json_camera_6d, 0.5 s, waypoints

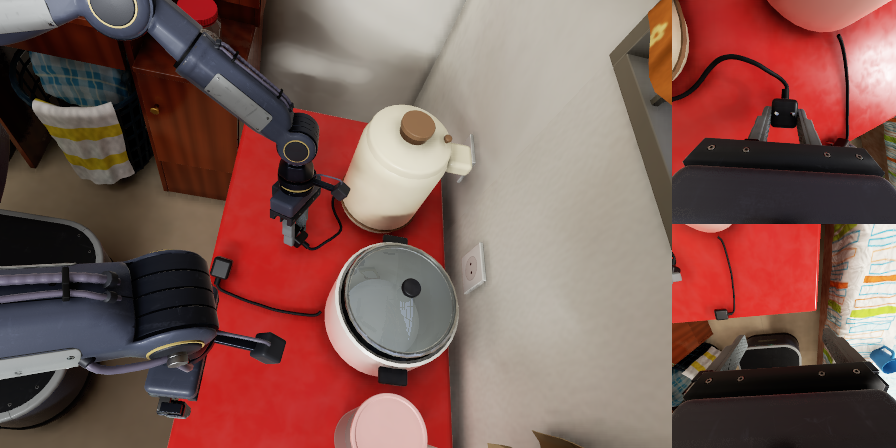R -177 166 540, -20 46 87, -8 87 -48, 110. L -83 18 887, -9 72 69, -46 58 -67, 35. Camera 850, 20 -46 -87
{"right": {"position": [-0.177, 0.166, 0.540], "rotation": [0.976, 0.166, 0.138, -0.080, 0.873, -0.481], "gripper": 0.110}, "left": {"position": [-0.083, 0.018, 0.887], "rotation": [0.883, 0.377, -0.279, -0.461, 0.583, -0.670], "gripper": 0.035}}

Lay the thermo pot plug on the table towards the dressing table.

{"right": {"position": [-0.177, 0.166, 0.541], "rotation": [0.977, 0.165, 0.137, -0.080, 0.873, -0.481], "gripper": 0.110}, "left": {"position": [-0.082, -0.054, 0.927], "rotation": [0.467, 0.643, -0.608, -0.884, 0.343, -0.316], "gripper": 0.025}}
